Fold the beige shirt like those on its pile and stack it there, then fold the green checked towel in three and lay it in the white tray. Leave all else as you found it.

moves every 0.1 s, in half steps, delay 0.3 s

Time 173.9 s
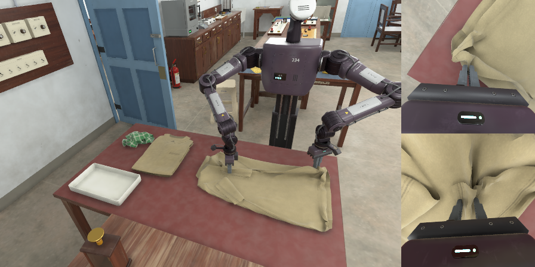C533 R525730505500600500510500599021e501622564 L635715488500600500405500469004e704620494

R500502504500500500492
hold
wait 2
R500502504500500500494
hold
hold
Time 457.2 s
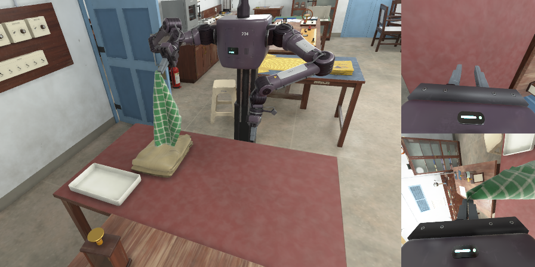C533 R448586515466547418517588544002e428579627 L556681509488595471464469412030e636593531

hold
hold
hold
hold
R518500498500492500500 L508490497499500503500
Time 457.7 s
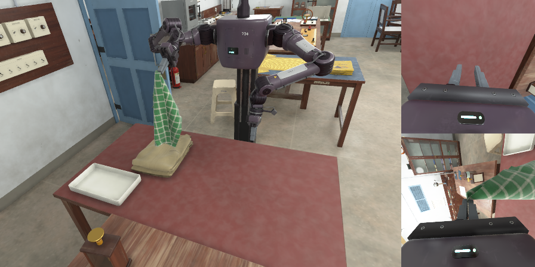C533 R448586515466547418517588544002e428579627 L556681509488595471464469412030e636593531

R533500492500484500500 L512480493500500506503
R540500492498482501500 L514474493501500508500
R540500492498482501500 L514476491501500508500
R537500491500482500500 L512476491500500506500
R537500491500482500500 L512476491500500506505
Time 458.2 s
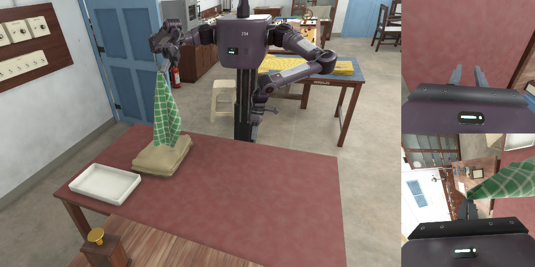C533 R453587514474547416513588545002e428579628 L558678508485595471465468412030e640591533

R535502491500482500500 L512476491501500508500
R535502491500482500500 L514476491501500508506
R538500492500482500500 L514478493500500506500
R538500492500480500500 L514478493500500506500
R536502493499480498500 L512476491501500508500
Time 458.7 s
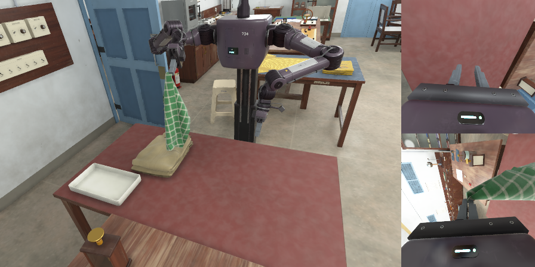C533 R464587510490547412505588547002e429581627 L561671504478593472468466412036e648587536

R536502493497482499500 L512476491501498508500
R536500493498482501500 L512478493500500506500
R538502492500482500500 L512476493500500506504
R538502492500482500500 L512476491500500506500
R536502493500482500500 L512476491501500508500
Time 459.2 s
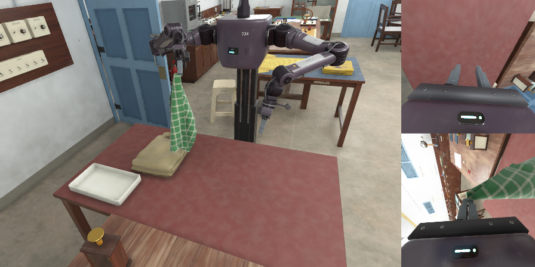C533 R473588508505547412497588547002e429583626 L564665502472592472470464411036e654585541

R531502497500482500500 L509476490501500508500
R529502502500480500500 L507476489499498509500
R527502503500480500500 L503476490499498509500
R527502503498480501500 L502478493502500510500
R529504502500480500500 L503476490502500510500
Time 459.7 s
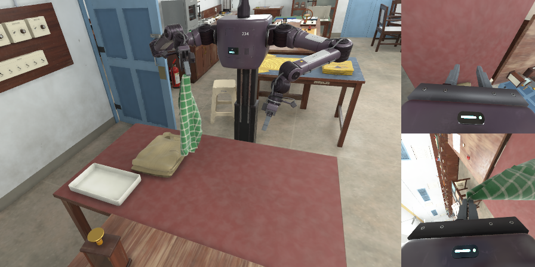C533 R482589506520547414489588546002e430584623 L567659499465590472474463411040e659582545

R529504502500482500500 L505476490502498510500
R528504500500482500500e501498491 L505476490501498508500
R527504503500480500500e503500490 L503478490499498509500
R525502504500480500500e504504488 L503476490500500511500
R527504503500482500500 L504476492502500510500
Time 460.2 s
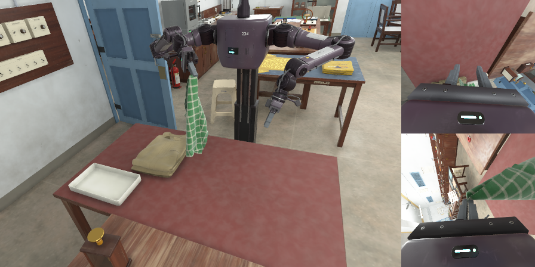C533 R490591505536547419481588543002e430585622 L568653496458587473478461410040e663580548

R527504503500482500500 L504476492501498508500
R527502503500480500500 L503476490501498508500
R527504505498480501500 L503476490502500510500
R527504505500482500500 L503476490500500511500
R527504505500482500500 L503476490499498509500
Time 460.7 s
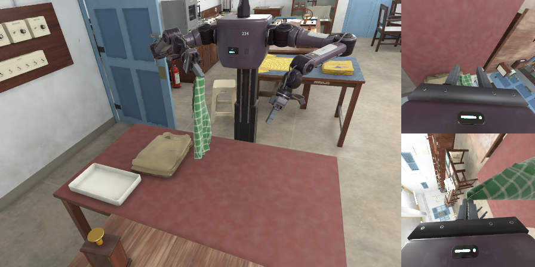C533 R497592505550547427473588539002e432586618 L569647492451583473483460410040e666578551

R525502504500480500500 L504476492501498508500
R525502504500480500500 L503476490502500510500
R522502502500482500500 L503478490502500510500
R514502503 L502486495
R504500505
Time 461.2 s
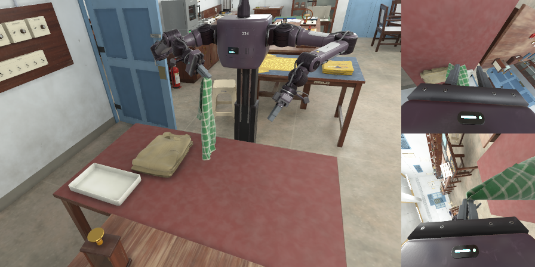C533 R505593506562547438467588533002e433587613 L570640489443578473487460409040e668577554

L498498505498500501500
hold
hold
hold
hold
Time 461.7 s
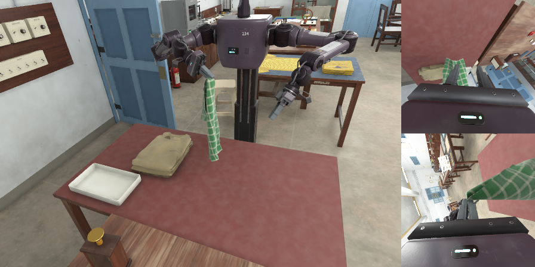C533 R507594506565547441465588532002e434587612 L570639488441576473488459410040e668577555

R499500503
R497500503 L497500503
hold
hold
hold
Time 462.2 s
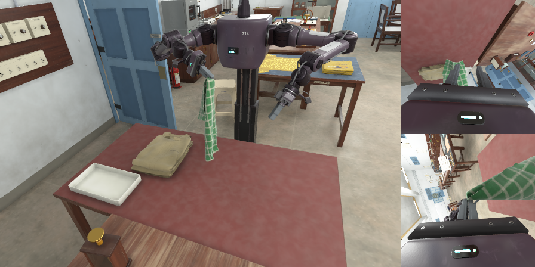C533 R507594505565547441465588532002e434587612 L570639488441576473488459410040e668577555

hold
hold
hold
hold
hold
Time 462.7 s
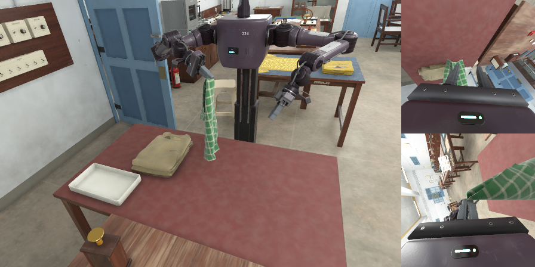C533 R506594506565547440465588532002e434587612 L570639488441576473488459410040e668577555

hold
hold
hold
hold
hold
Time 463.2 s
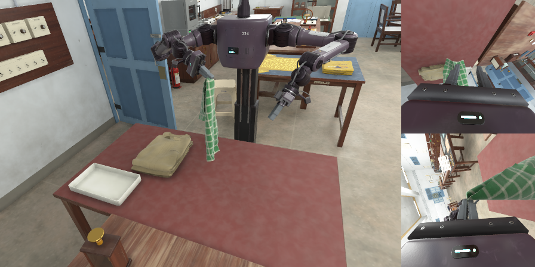C533 R506594506565547440465588532002e434587612 L570639488441576473488459410040e668577555

hold
hold
hold
hold
hold
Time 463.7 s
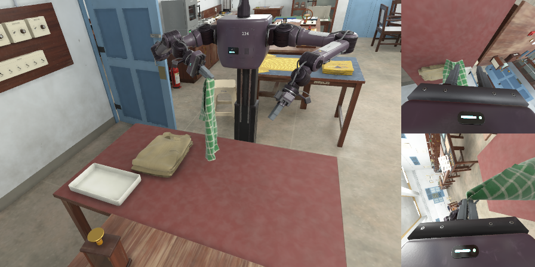C533 R506594506565547440465588532002e434587612 L570639488441576473488459410040e668577555

hold
hold
hold
hold
hold
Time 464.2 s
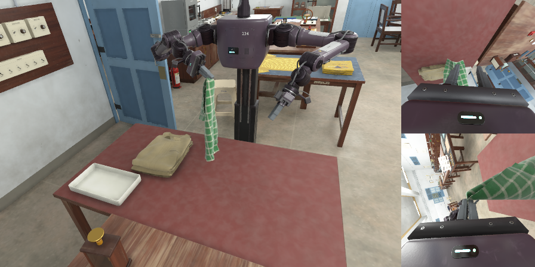C533 R506594506565547440465588532002e434587612 L570639488441576473488459410040e668577555

hold
hold
hold
hold
hold
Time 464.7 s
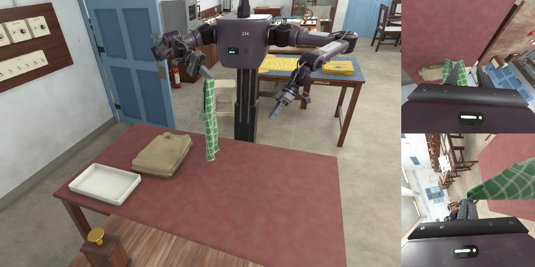C533 R506594506565547440465588532002e434587612 L570639488441576473488459410040e668577555

hold
hold
hold
hold
hold
hold
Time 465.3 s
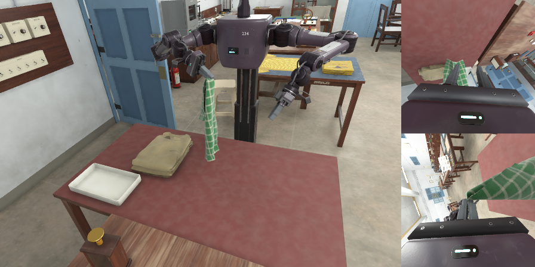C533 R506594506565547440465588532002e434587612 L570639488441576473488459410040e668577555

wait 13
R500498506498494501500 L497500503505502502500
R503500509498490501500 L495504504511502507500
R503502509500488500500 L494506502512502508500
R501502508499488498500 L496506501512504508500
R502500510500488500500 L494506502512504508500
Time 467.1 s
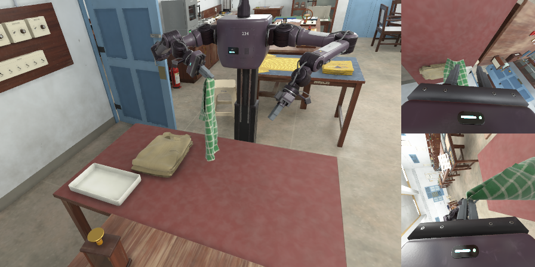C533 R507594506567547443464588530002e434587612 L569640488439576477488463408040e668577554

R502500510500488500500 L493506505512504508500
R503500509500488500500 L495504504511504507500
R503500509500488500500 L496504501511502507500
R502500510500490500500 L494506502514502508500
R502500510498490501500 L493506505514504508500
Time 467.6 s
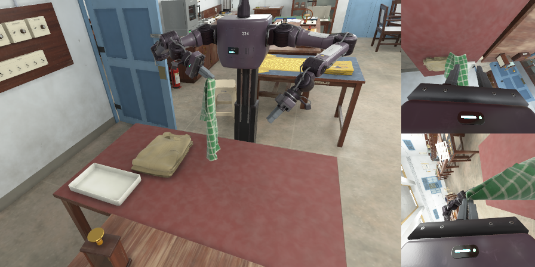C533 R508595508573547451461588526002e435586610 L568642488433573488488472405040e666578552

R502500510500488500500 L495504504512504508500
R502502510500488500500 L494504502512502508500
R502502510500488500500 L494504502511502507500
R502500510500488500500 L494504502511504507500
R502500510500490500500 L494504502512504508500
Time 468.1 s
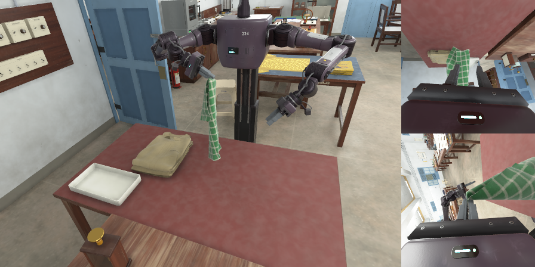C533 R508595509578547459458588522002e435585608 L566644488427568498487483402040e663580549

R502500510498490501500 L495506504512504508500
R502500512498488501500 L495506504511502507500
R502500512500488500500 L494504502512502508500
R502500510500488500500 L494504502512504508500e480504480
R502502510500488500500 L495504504511504507500
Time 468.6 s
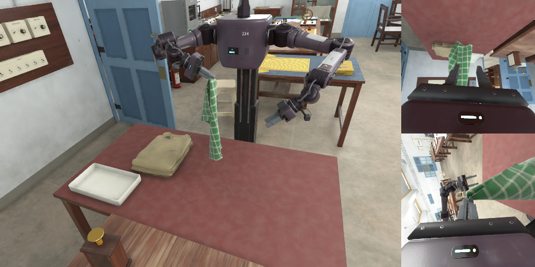C533 R509596512582547469456588516002e436583606 L565646488422562509484494401040e660583546

R502502510500488500500 L491502505507502508500
R502500510500488500500 L489506510504500511500
R505500513500486500500 L488506513502500512500
R505500513500486500500 L488504513500500511500
R502500512500486500500 L487504511500500511500
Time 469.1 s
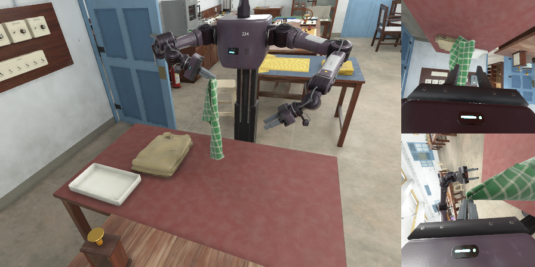C533 R510597513585547478455588512002e438581603 L563647488417554515482500402040e658584544

R502500512500484500500 L487506511502500512500
R502500512498486501500e510476481 L487506511502500512500
R504500511498486501500e510472481 L487506511502500510500
R502500512500486500500e514470480 L487504511502500510500
R502500512500486500500e514466480 L487504511502500512500
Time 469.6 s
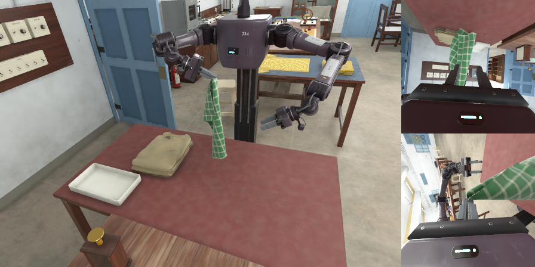C533 R511597515588547490453588506002e440576598 L560649490412545516482500402040e658587545

R502500512500486500500e518468479 L487504511502500512500
R503500514500486500500e520472478 L487506511502498510500
R503500514500486500500e518466480 L487506511502498510500
R502500512500486500500e520464478 L488504513502500512500
R502500512498486501500e524466478 L490504512502500512500
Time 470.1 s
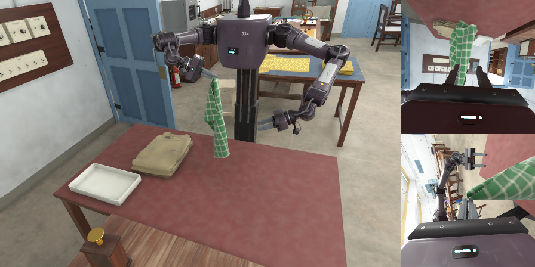C533 R512597517588547502453588499002e443569594 L556651493408535517482500402040e658591545

R502500512500486500500e523466476 L489504510502500510500
R501498508500492500500 L492502507500500506500
R500498506
hold
hold
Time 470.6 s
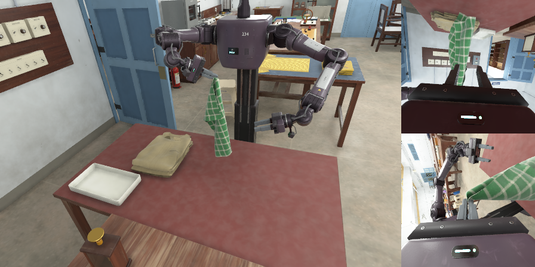C533 R512597519587547512453588494002e447561591 L554653494405526517482500402040e657595546

hold
hold
R502500506
hold
hold
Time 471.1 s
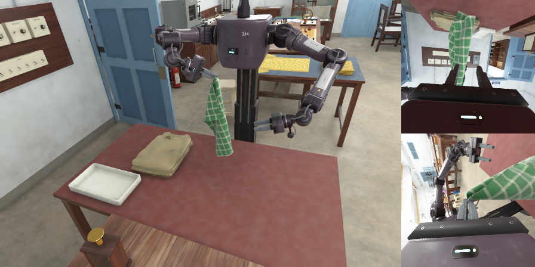C533 R512597519587547512453588494002e447561591 L553653495405526517482500402040e657595546

R500498506
hold
hold
hold
hold
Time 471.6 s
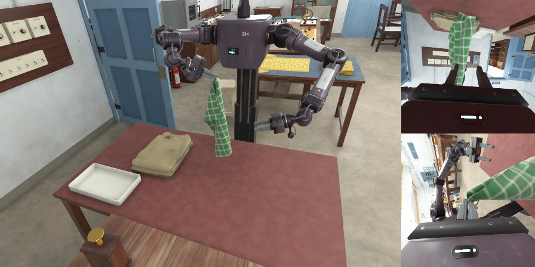C533 R512597519587547512453588494002e447561591 L554653495405526517482500402040e657595546

hold
hold
hold
hold
hold
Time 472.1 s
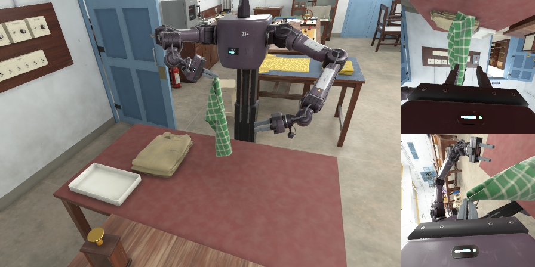C533 R512597519587547512453588494002e447561591 L554653494405526517482500402040e657595546

hold
hold
hold
hold
hold
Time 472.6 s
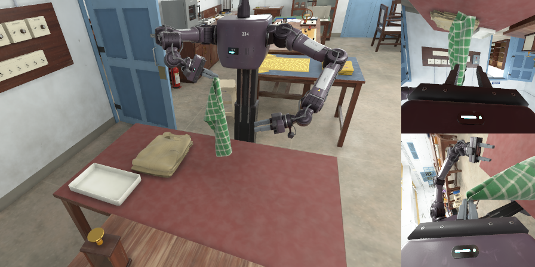C533 R512597519587547512453588494002e447561591 L554653494405526517482500402040e657595546

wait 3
R498498505500506500500 L500504506500498500500
R497498503500514500500 L502512510500496500500
R496496501499518498500 L500514513500496500500
R494494502499518498500 L500514513500496500500
R494496500498516501500 L502514510498494501500
R496496500498516501500 L503514509500494500500
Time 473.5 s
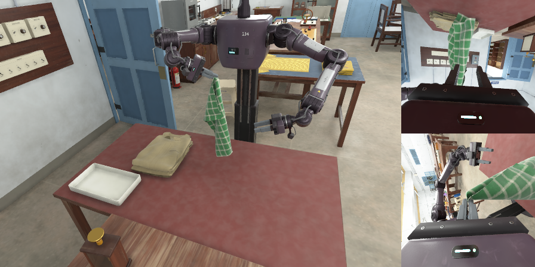C533 R512597519588547504453588498002e443567595 L554655496405526515485500401040e657596547

R497496499500518500500 L503514508500494500500
R497496499500518500500 L503514509
R496496500499516498500 L502514510500496500500
R494496500499516498500 L502514510500494500500
R494496500500518500500 L502514510500494500500
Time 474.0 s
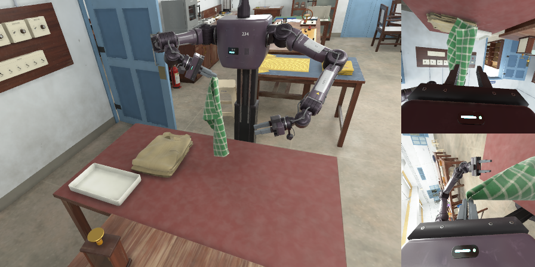C533 R511596518587547490453588506002e438573602 L555660497404526510489500401040e659597549

R494494500500518500500 L502514510500496500500
R496496500500516500500 L502514510500496500500
R495496498500516500500 L503514509500494500500
R493496498498518501500 L503514509500494500500
R494496500498518501500 L502514510500496500500
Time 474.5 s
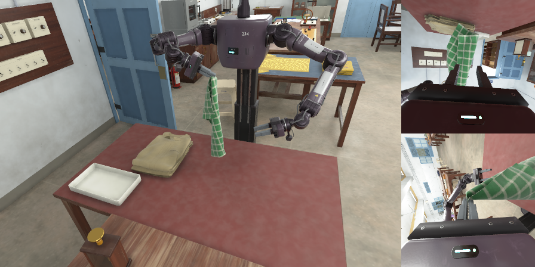C533 R510596517585547476455588513002e434578608 L555664500404526506494500400040e660599551

R494494500500516500500 L502512510498496501500
R496496500500516500500 L502514510499494498500
R496496500499516498500 L503514509500494500500
R494496500499516498500 L503516509500496500500
R494494500500518500500 L503514509500496500500
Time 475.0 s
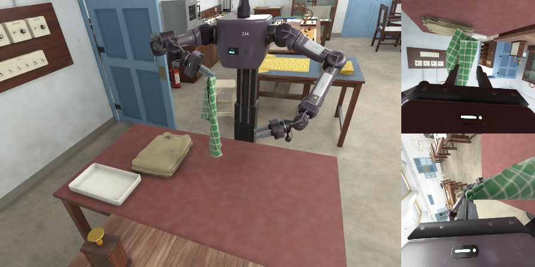C533 R508595515580547462457588520002e432580614 L556668501403526501499500400040e661600553

R494496500500518500500 L502514510500494500500
R494496500500516500500 L502514510
R494496500500516500500 L502514510500496500500
R496496500500518500500 L497514510500494500500
R495496498500518500500e497496510 L490514512500494500500
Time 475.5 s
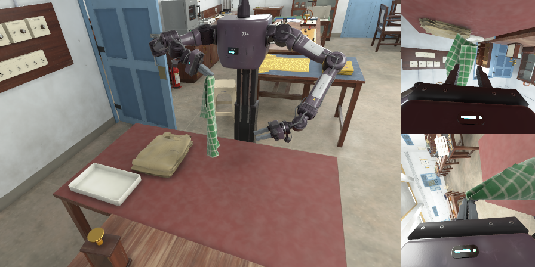C533 R506594515573547450462588527002e431582619 L557673503403526497503500400040e661602555

R495496498500516500500 L488514513500494500500
R496496500500516500500 L488514513499494498500
R496498500500516500500 L486514514500494500500
R495498498498518501500 L486514514498494501500
R495496498500518500500 L488516513500494500500
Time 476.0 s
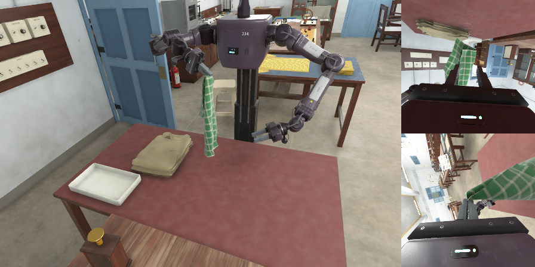C533 R505593513563547439466588533002e430582622 L555677506404526491509500400040e661604556

R496496500500516500500 L488514513500494500500
R496496500500516500500 L487514511500494500500
R496498500500518500500 L486514514500494500500
R496498500500518500500 L488514513500494500500
R495498498500516500500 L488514513500496500500e489512498
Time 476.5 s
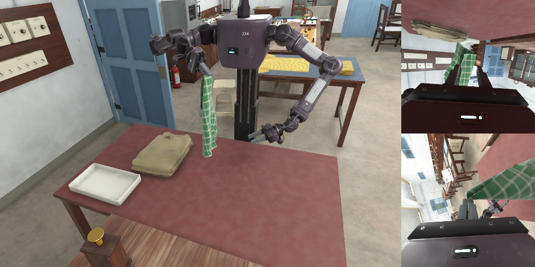C533 R504593512553547429472588538002e430582623 L551682509404526486515500401040e659608557

R497496499500516500500 L488514513499494498500e488512496
R496496500500518500500 L487514511500494500500
R496498500500518500500 L488514513500494500500
R496496500500516500500 L488514513498494501500
R496496500500516500500 L488514513500494500500
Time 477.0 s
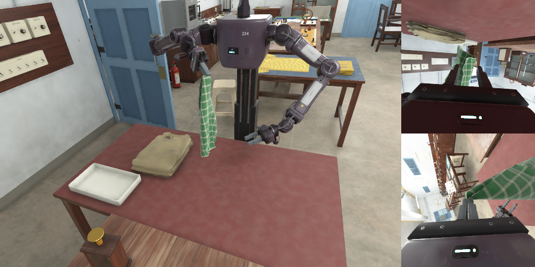C533 R502592511540547421479588542002e430581621 L547686512405526481520500402040e657612558

R496496500500516500500 L488514513500494500500
R496496500500518500500 L488514513500496500500
R496496500500518500500 L487516511500494500500
R496498500500516500500 L487514511500494500500
R496496500500516500500 L488514513500494500500
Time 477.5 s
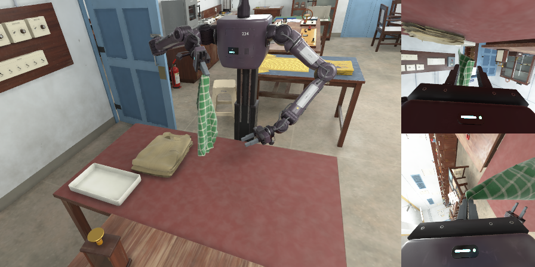C533 R501592510527547416486588545002e431581618 L544690515406526476525500403040e655616560

R496496500500518500500 L488514513500494500500
R494498502500516500500 L490512512499494498500
R497498503498510501500 L493508509
hold
R501498502
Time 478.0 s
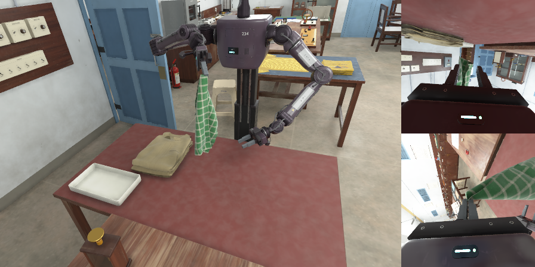C533 R500591509513547413494588547002e433579613 L540695517408526471530500405040e652621562

hold
hold
hold
hold
R501496502 L501498502
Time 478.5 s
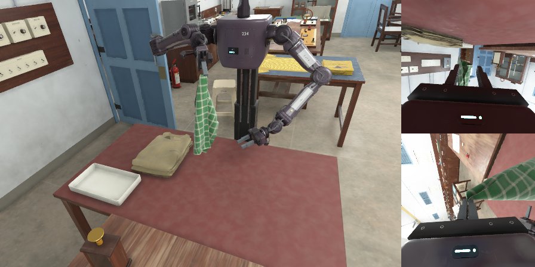C533 R500591509512547412494588546002e433579612 L540695518408526470531500405040e652621562

hold
hold
L501498502
hold
hold
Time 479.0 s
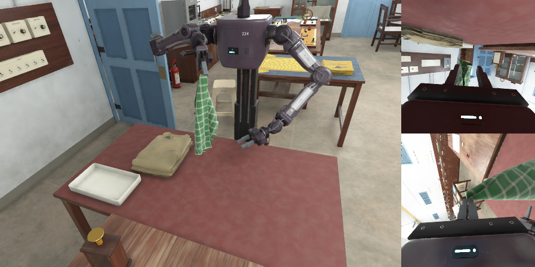C533 R500591508512547412494588546002e433579612 L540695518408526470531500405040e652621562

hold
hold
hold
hold
hold
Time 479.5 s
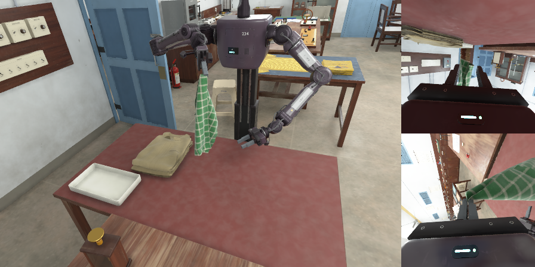C533 R500591508512547412494589546002e433579612 L540695518408526470531500405040e652621562

hold
hold
hold
hold
hold
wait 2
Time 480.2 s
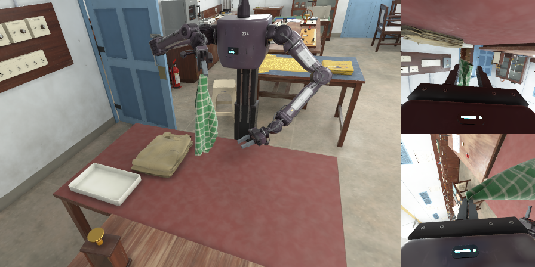C533 R500591508512547412494588546002e433579612 L540695518408526470531500405040e652621562

hold
hold
hold
hold
hold
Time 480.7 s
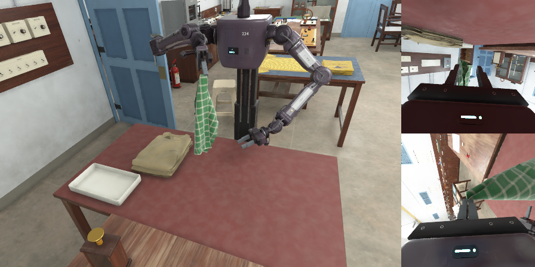C533 R500591508512547412494588546002e433579612 L540695518408526470531500405040e652621562

hold
hold
hold
hold
hold
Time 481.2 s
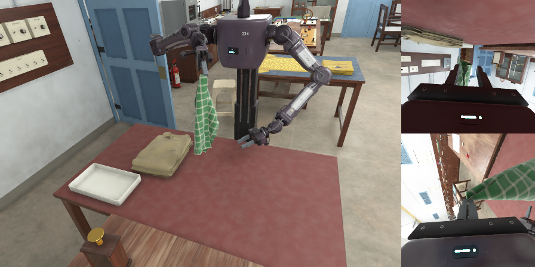C533 R500591508512547412494588546002e433579612 L540695518408526470531500405040e652621562

hold
hold
hold
hold
hold
hold
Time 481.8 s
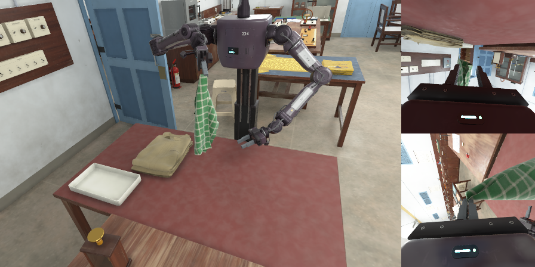C533 R500591508512547412494588546002e433579612 L540695518408526470531500405040e652621562

hold
hold
hold
hold
hold
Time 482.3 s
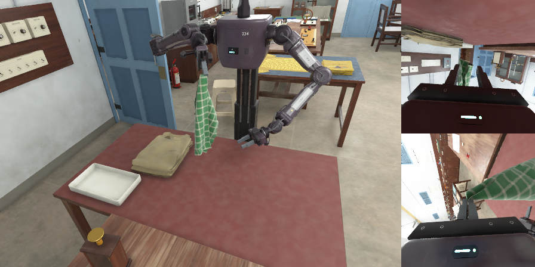C533 R500591508512547412494588546002e433579612 L540695518408526470531500405040e652621562

hold
hold
hold
hold
hold
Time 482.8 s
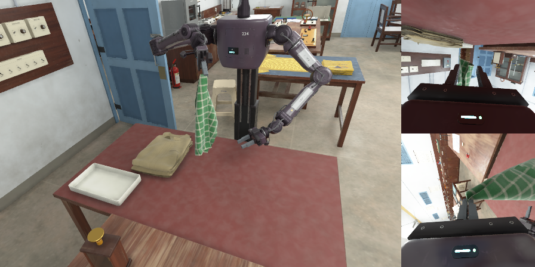C533 R500591508512547412494588546002e433579612 L540695518408526470531500405040e652621562

hold
hold
hold
hold
hold
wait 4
